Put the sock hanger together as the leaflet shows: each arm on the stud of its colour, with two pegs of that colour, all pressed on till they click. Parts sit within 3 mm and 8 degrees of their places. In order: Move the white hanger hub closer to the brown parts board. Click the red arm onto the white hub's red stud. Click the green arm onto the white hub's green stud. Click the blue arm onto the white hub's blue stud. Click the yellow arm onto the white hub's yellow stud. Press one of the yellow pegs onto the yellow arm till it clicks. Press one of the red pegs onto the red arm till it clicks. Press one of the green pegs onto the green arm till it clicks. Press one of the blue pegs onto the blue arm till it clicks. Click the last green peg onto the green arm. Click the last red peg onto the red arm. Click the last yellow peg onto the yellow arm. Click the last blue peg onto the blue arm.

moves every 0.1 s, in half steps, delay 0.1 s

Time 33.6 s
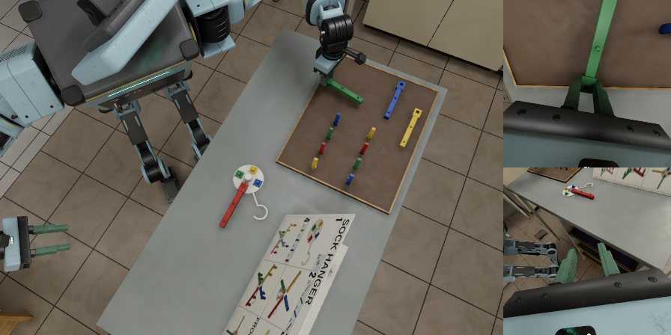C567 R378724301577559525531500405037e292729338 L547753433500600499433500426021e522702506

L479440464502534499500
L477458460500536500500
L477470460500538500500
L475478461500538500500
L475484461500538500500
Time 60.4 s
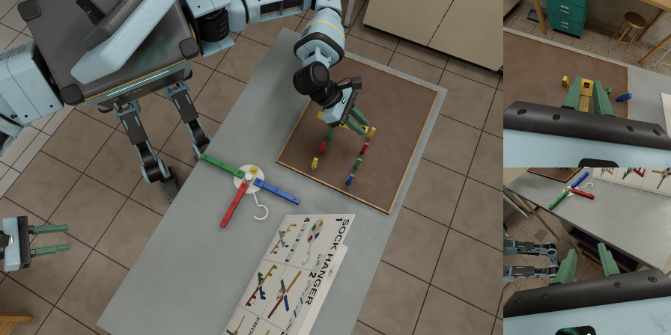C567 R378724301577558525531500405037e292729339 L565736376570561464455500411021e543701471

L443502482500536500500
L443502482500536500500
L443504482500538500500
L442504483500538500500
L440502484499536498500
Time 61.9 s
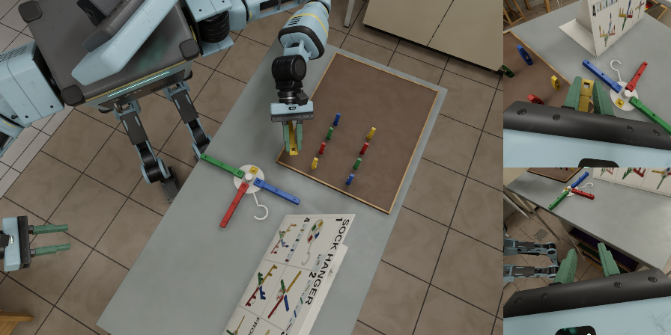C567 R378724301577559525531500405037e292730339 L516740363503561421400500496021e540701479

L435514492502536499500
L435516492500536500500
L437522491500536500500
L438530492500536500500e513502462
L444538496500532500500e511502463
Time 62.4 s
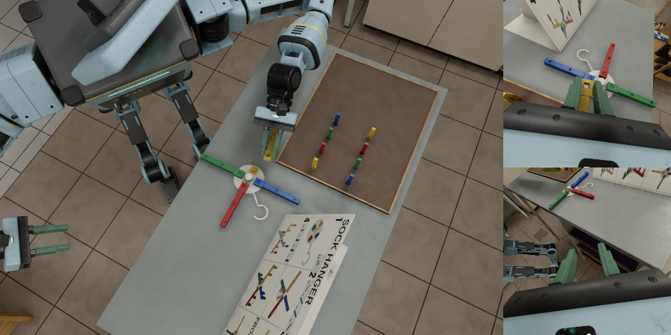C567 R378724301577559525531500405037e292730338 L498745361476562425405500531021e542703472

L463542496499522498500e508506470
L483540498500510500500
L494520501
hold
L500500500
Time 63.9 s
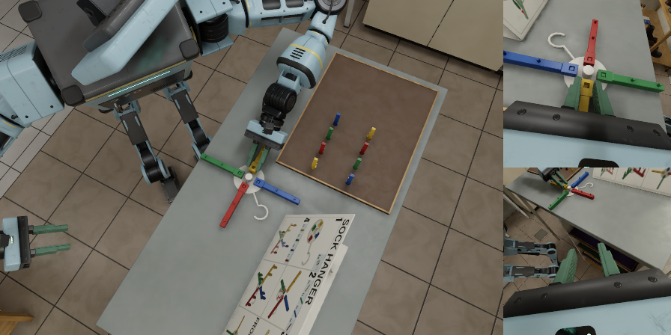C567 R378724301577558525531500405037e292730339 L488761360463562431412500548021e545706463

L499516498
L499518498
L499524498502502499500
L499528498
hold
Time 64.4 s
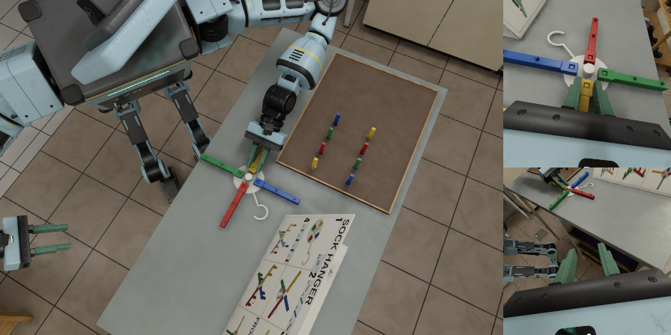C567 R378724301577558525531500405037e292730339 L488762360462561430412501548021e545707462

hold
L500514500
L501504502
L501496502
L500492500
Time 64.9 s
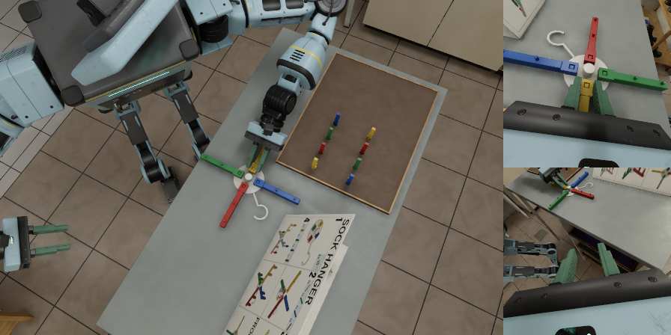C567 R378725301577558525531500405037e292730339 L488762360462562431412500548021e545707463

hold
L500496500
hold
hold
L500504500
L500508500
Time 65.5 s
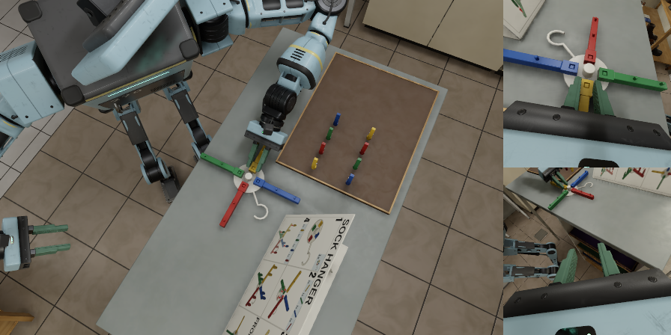C567 R378724301577558525531500405037e292730339 L488761360462563432413500549021e545707462

L500506500
hold
hold
L500502500501500497516
hold
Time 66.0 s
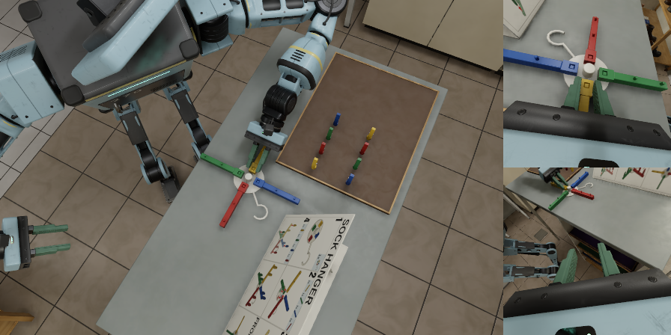C567 R378724301577558525531500405037e292730339 L488762360462562431412500548021e545707462

hold
L500500500500500500500
L500496500
L503474501
L502448499
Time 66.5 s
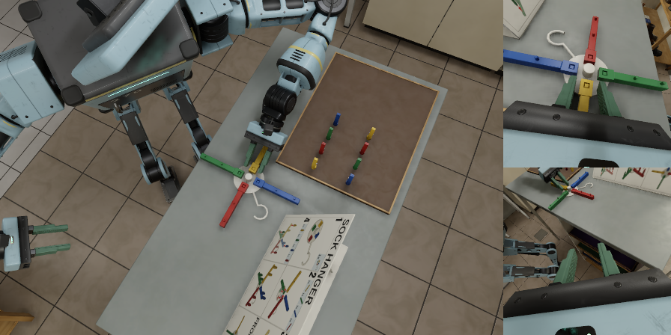C567 R378725301577558525531500405037e292730339 L488760360462562431413500548037e545706463

L500424500500498500500
L498412501
L498416501
L498430501
L500458500
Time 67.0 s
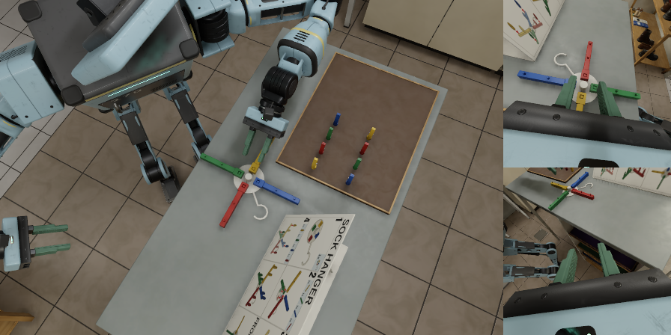C567 R378724301577558525531500405037e292730339 L488739360463562431412500548037e544702466

hold
hold
hold
hold
B499499501
B493496511
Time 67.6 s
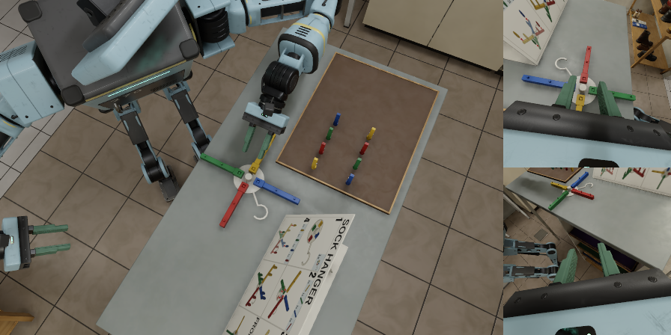C567 R378724301577558525531500405037e292730339 L488737360463562431412500548037e544701466

B482490528
B471484545
B465480554
B465479553
L499500498 B471483544
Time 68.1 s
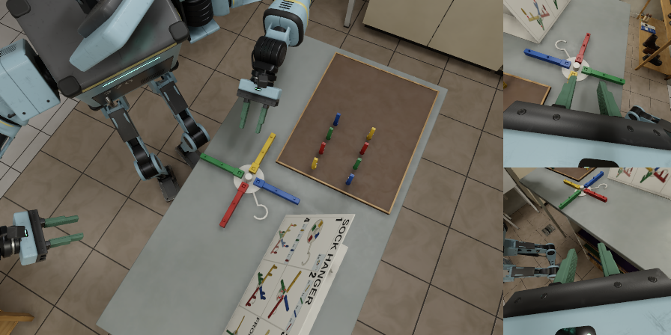C567 R386724309572559537546500411037e295730332 L485737385474562426406500533037e523702499

B481489529
hold
hold
hold
hold
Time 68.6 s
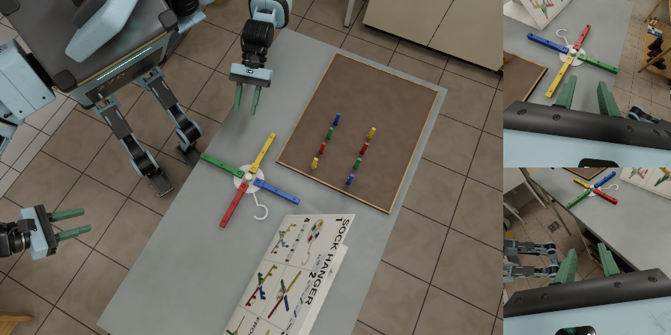C567 R388725311570559541550500413037e296730330 L483738392478562425404500528037e515702508

hold
hold
hold
L530502471500492500500
L558504445498482501500
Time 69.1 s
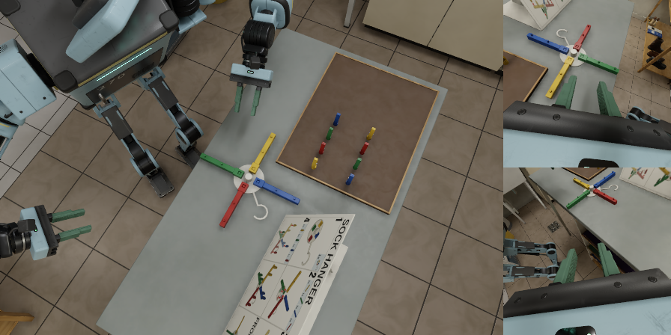C567 R388724311570558541550500413037e296730330 L484737392479562425404500528037e515701508

L563506441498474501500
L558504452498466501500
L549504463498462501500
L543504469498462501500
L538504475498464501500
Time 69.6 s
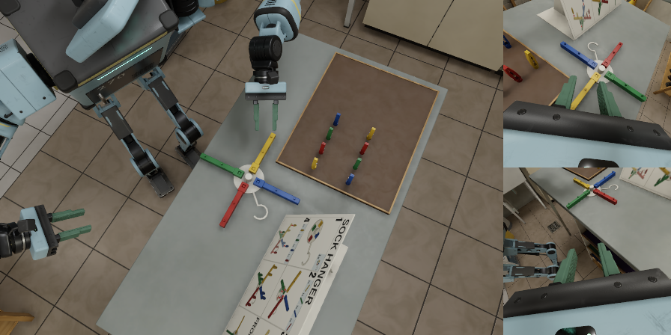C567 R388724311570559541550500413037e296730330 L501739378504561421400500495037e520704495

L533504479498464501500e508502466
L530504482498462501500e508504461
L526504483498462501500e508504453
L523506486500464500500e507508451
L523504488500464500500
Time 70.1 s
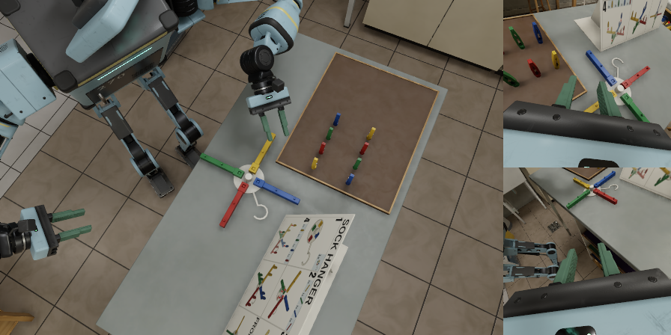C567 R388725311570559541550500413037e296730330 L509740373531560426408500461037e522705484

L522506489498462501500
L522506489497462499500
L520508491499464498500
L520510491500464500500
L522512491498462501500
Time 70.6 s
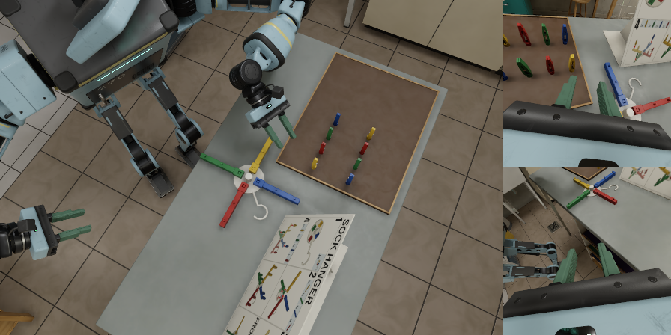C567 R388724311570559541550500413037e296730330 L514742370553559439425500434037e523708472

L525514487498464501500e491508440
L532520483499464498500e492506444
L540528481499466498500
L540530481500478500500
L534526482500490500500
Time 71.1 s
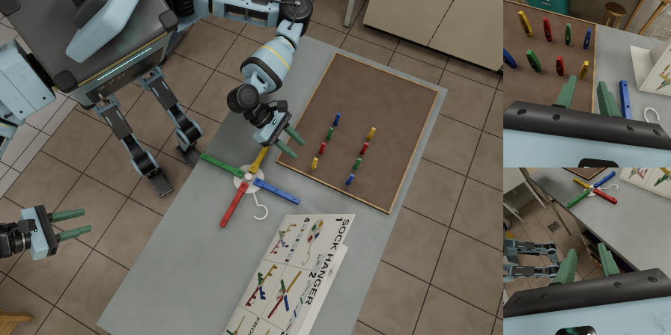C567 R388725311570559541550500413037e296730330 L523747366571558459450500413037e521711457

L520516491
L507504496
hold
hold
L515512495
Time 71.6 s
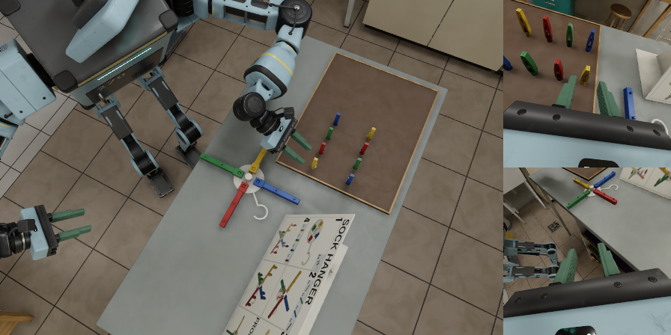C567 R388724311570558541550500413037e296730330 L527750364572558461452500412037e520713455

L530526490500498500500
L534530487
L529526484
L523520486
L516514492
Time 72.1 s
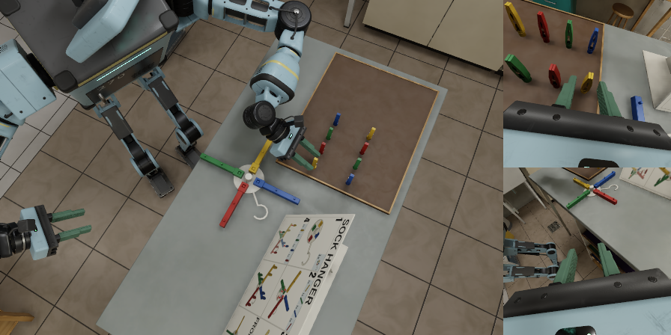C567 R388725311570559541550500413037e296730330 L534756361572558462453500412037e520715454

L510506497
hold
L500500500
hold
L500500500500500500463
hold
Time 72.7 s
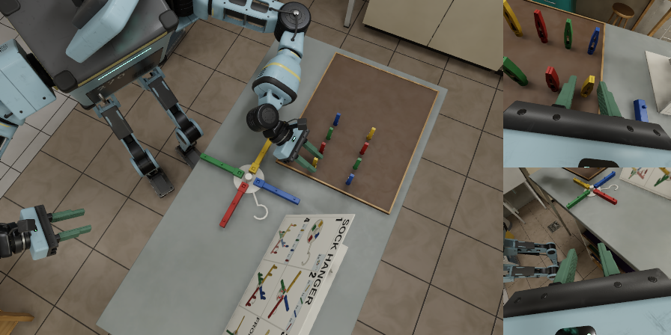C567 R388724311570558541550500413037e296730330 L536758360572558462453500412037e520716454

hold
hold
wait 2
L500496500
L500478500
L494456502e504476501
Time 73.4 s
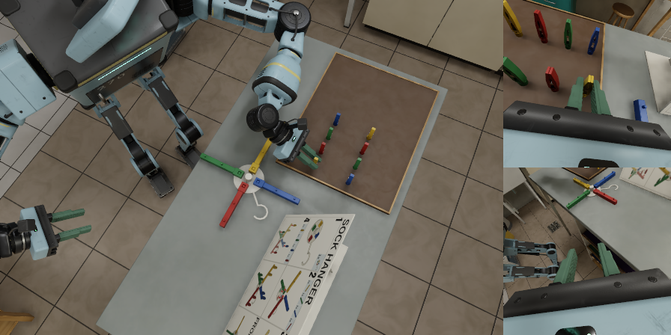C567 R388724311570558541550500413037e296730330 L536757360572558462453500412014e520716454

L473436507e504468499
L449426512e502468493
L425440520e500476487
L406464529e498486482
L399482531e495484472
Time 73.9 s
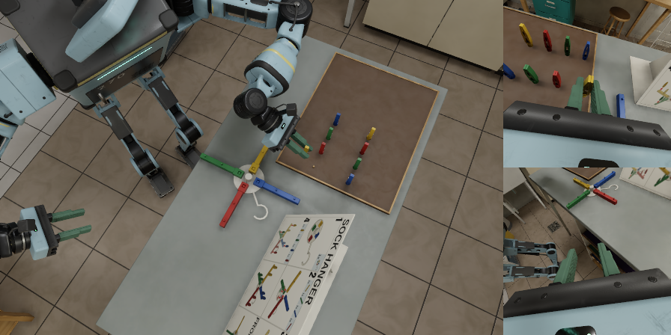C567 R388725311570558541550500413037e296730330 L523741364572557461453500412014e520708452

L397500532501500502500e489470459
L404524529e488464456
L420544526e485468454
L451552518e486476463
L479548507e490488476
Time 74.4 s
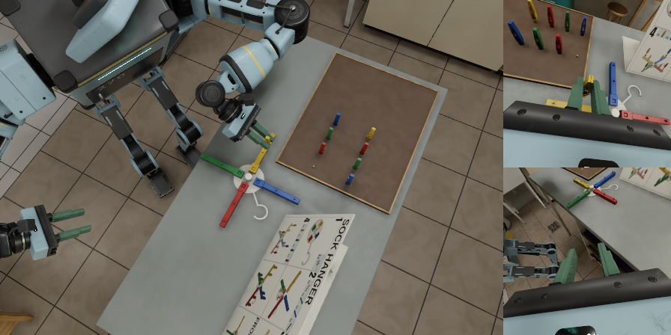C567 R388724311570558541550500413037e296730330 L499745371572557461452500412014e517701441

L494530502e494498489
hold
hold
hold
L503502501
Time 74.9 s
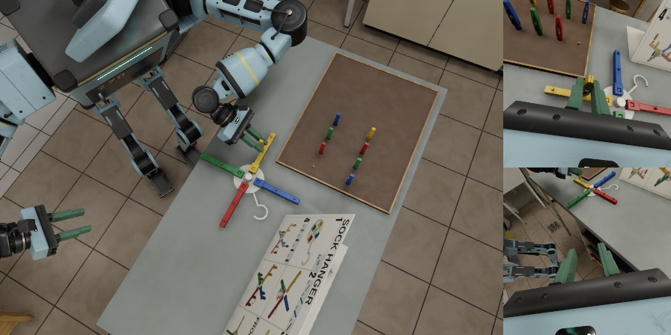C567 R388725311570559541550500413037e296729330 L497750372572558461453500412014e517700440

L506504504501498497500e499492498
L506508504e496486493
L503510501499498498500e495488491
L500512500e498486492
L500512500e495488491
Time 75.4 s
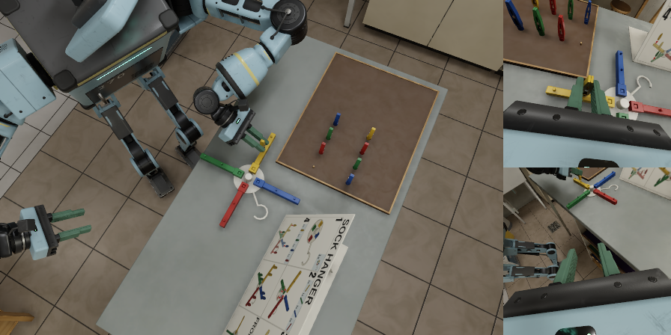C567 R388724311570558541550500413037e296729330 L498752373573557462454501411014e516698439

L500514500e496494493
L502516499501500502500e496496495
L502520499e499502498
L502522499e499510498
L504526499e499512498
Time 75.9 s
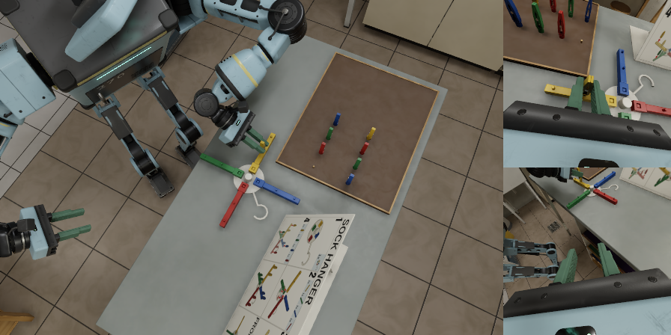C567 R387724312570558541550500413037e296729330 L498754373574556462454500411014e515696437

L504524499e499510498
hold
L504526499
hold
hold
L502514499
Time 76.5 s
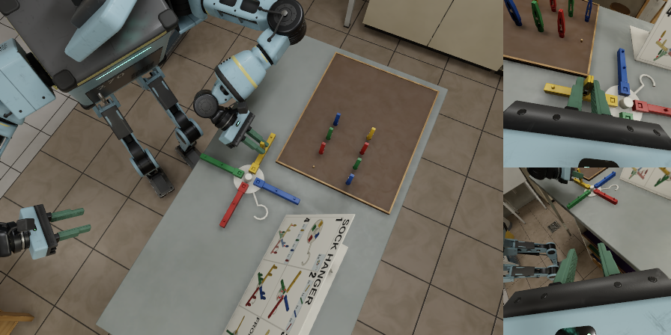C567 R387724312570558541550500413037e296730330 L498755373574555462454500411014e515697437

L500504500
L500496500
L501492502
hold
hold
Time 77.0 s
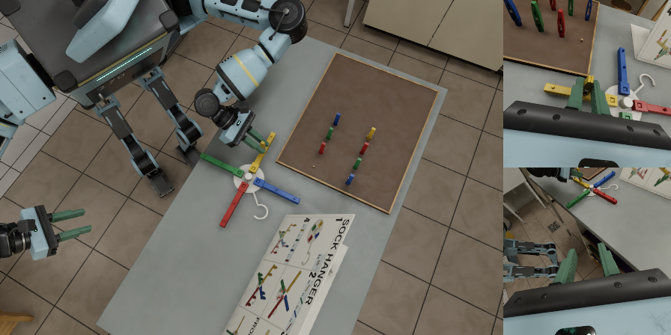C567 R388724311570558541550500413037e296730330 L498754373573557462454500411014e516696438

hold
L499504498
L500508500
L500506500
L500502500
hold
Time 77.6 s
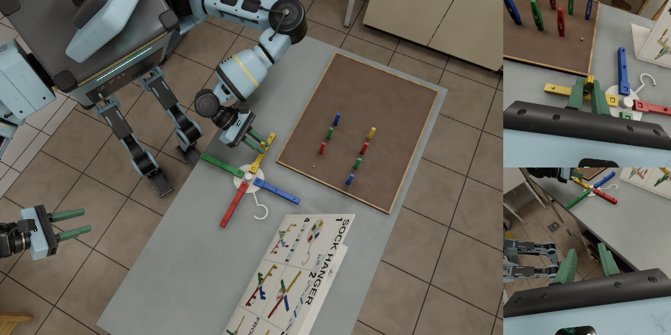C567 R388724311570558541550500413037e296730330 L498755373573557462454500411014e515696438

hold
L500502500500500500523
hold
hold
hold
L487490506e496482493
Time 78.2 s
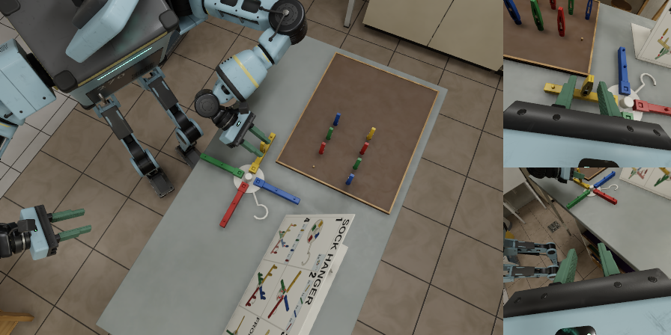C567 R388724311570558541550500413037e296730330 L498755373573557462454500411037e515697438

L468474517e484452478
Re500504500 L461454528e481430481
L468436538e490444503
L504434532e511464539
L556452517e529478575
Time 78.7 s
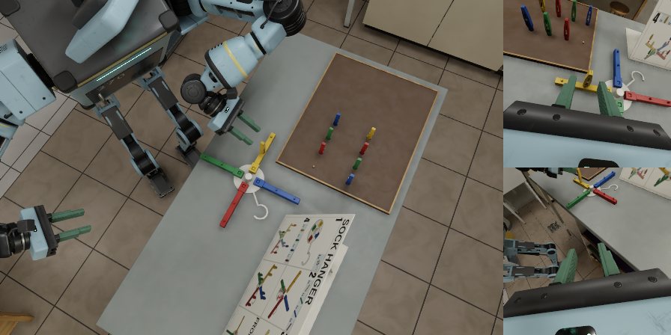C567 R388724311570558541550500413037e296730330 L491743379573556462454500411037e513685435

L591472502e531488589
L602486496e526496586
L603494494
L603504492
L597516489
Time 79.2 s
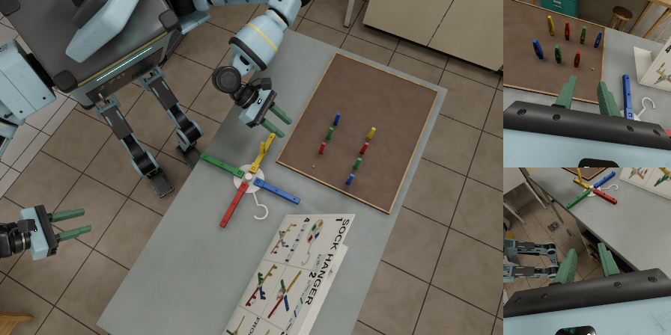C567 R388724311570558541550500413037e296730330 L516738379573557463454500411037e520682457

L589530488500502500500
L569538486e505518515
L544538486e501510496
L522526489e503512495
L507512496e502510499
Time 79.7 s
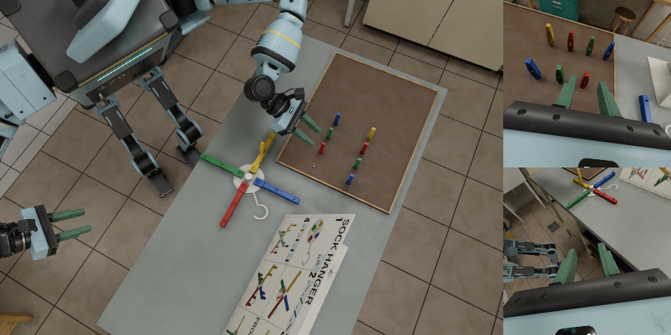C567 R388725311570559541550500413037e296730330 L535747376573557462454500411037e522687464

Le499500498
hold
hold
L511518496
L525536492
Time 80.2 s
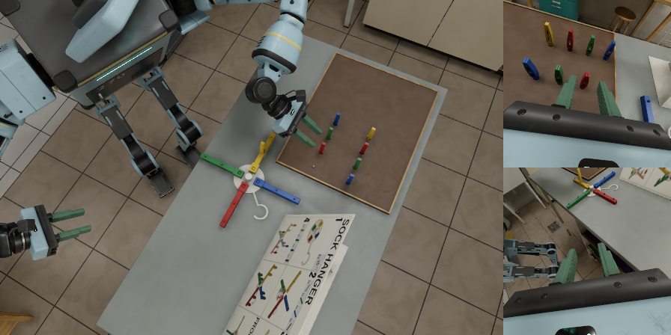C567 R388724311570558541550500413037e296730330 L535748376573557462453500411037e522688464

L526544489
L523538488
L518530492
L513520494
L508510498
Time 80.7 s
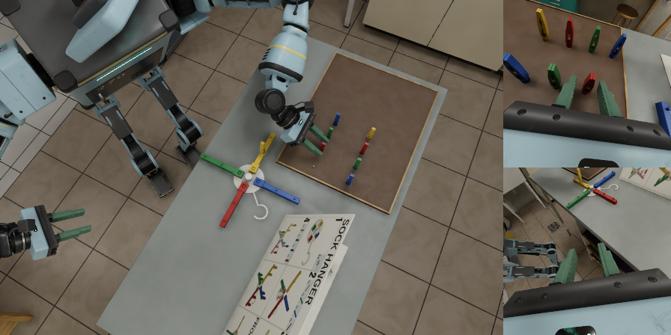C567 R388725311570559541550500413037e296730330 L542758373573557462454500411037e522694461

hold
hold
hold
L499496496
L498492494
hold
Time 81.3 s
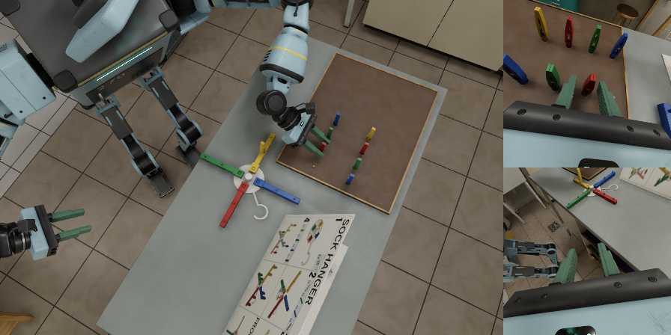C567 R388724311570559541550500413037e296730330 L542758373573557462454500411037e522694461

hold
hold
L500500500500500500463
hold
hold
hold
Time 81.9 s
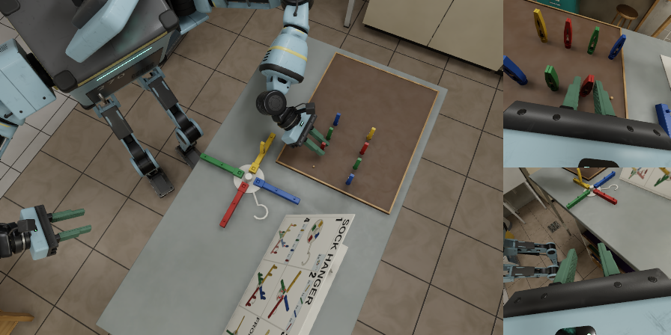C567 R388724311570558541550500413037e296730330 L542758372573557462454500411016e522694461

hold
hold
L500490500e499488498
L499468498
L485448486
L464438468
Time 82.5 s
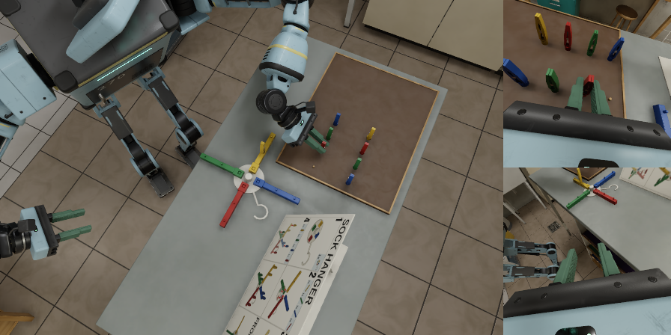C567 R388725311570558541550500413037e296730330 L542755372573557462454500411014e522692461

L446444450e484470444
L431456438500498500500e475468424
L422470435e471476417
L416480437e466486414
L413486440
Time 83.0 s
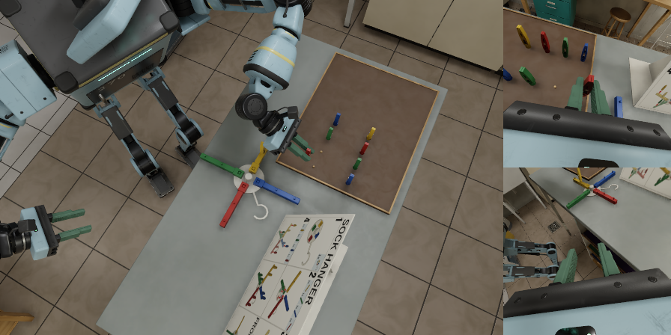C567 R388725311570559541550500413037e296730330 L527742358573557462454500411014e517684446

L408492444
L407494448
L407498453e448498424
L403502456e442498426
L402506457e439506429
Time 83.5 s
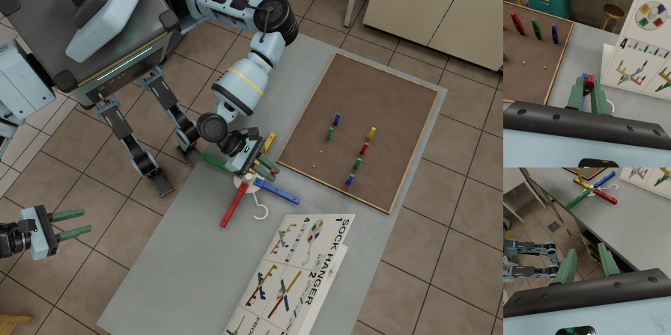C567 R388724311570559541550500413037e296730330 L502739343573557463454500411014e505684423

L405520462e438516434
L414532467
L435540475
L466546486
L490536495
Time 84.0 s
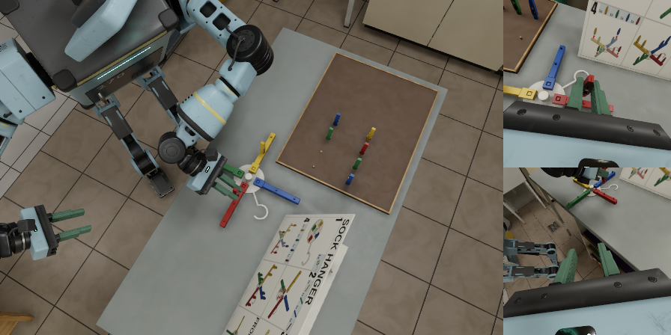C567 R388725311570559541550500413037e296729330 L479745333573557463454501411014e489689406

L497518499
L500502500501500502500
L500498500
hold
hold
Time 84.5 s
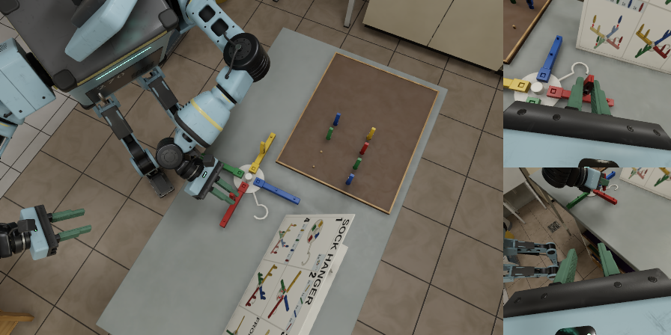C567 R388724311570558541550500413037e296729330 L477750332573557463454500411014e488692405

L501508502
L501516504
L501516502
L502514499
L499514498
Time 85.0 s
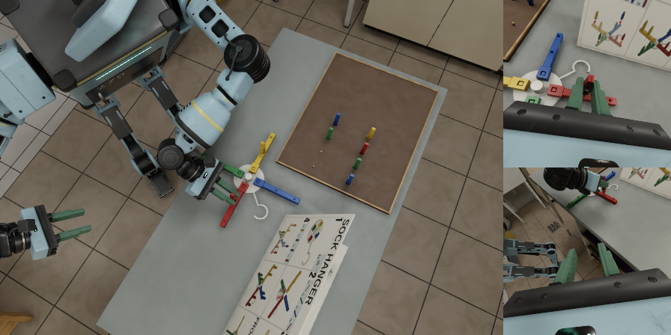C567 R388724311570558541550500413037e296729330 L477752333573557463454500411014e488693405

L500514500
L500518500498500501500
L502522499
L501526497
L503524497503500501500
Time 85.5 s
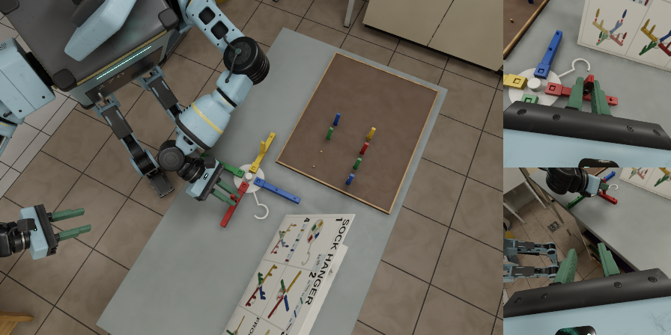C567 R388724312570558541550500413037e296729330 L477755333574556462455499411014e488695404

L502522499
hold
hold
L500512500
L500504500
L498498501
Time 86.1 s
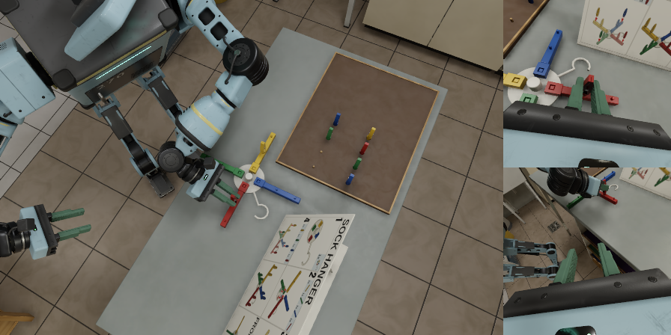C567 R388724312570558541550500413037e296729330 L477755333574556462455500411014e487696404

L498492501
hold
hold
hold
L500504500
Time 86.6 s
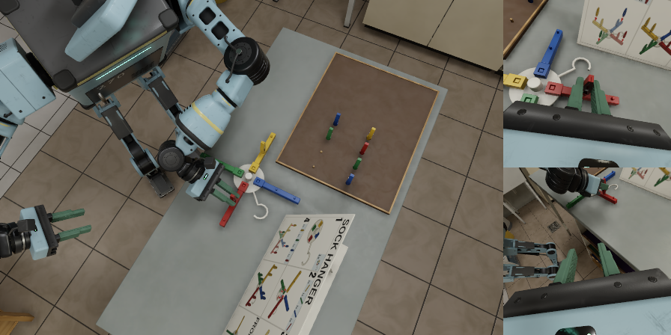C567 R388724311570558541550500413037e296729330 L477754333573557463454500411014e488695404

L500508500
hold
L500502500
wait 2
L500502500500500500523
hold
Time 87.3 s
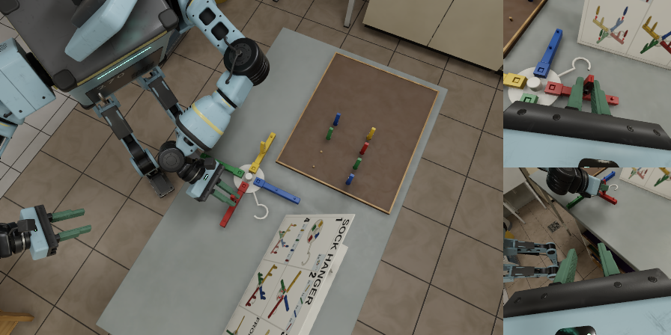C567 R388724311570558541550500413037e296729330 L477755333573557463455500411015e488695404

hold
hold
hold
hold
L488490508e495484497
L466474519e490476495
